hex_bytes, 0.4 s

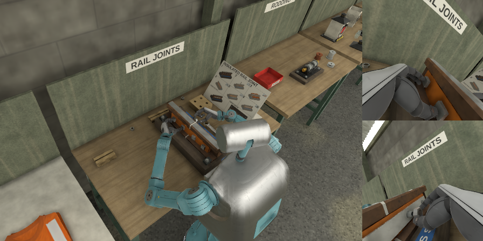R 198 1213 1126, -79 32 -51, -60 -34 72, 11, tips 15 29 124, 16 63 125, 6 45 63. L 64 1216 1073, 69 34 64, 68 0 -73, 71, tips 15 -4 124, 24 -90 125, 6 -90 125. Base. Camera 1329, 6 74 67, 100 -8 0

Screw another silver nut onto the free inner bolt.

81180A85F804813823FFF800800800800800800800800800800800800800800800433800800800800800800800800800800800800
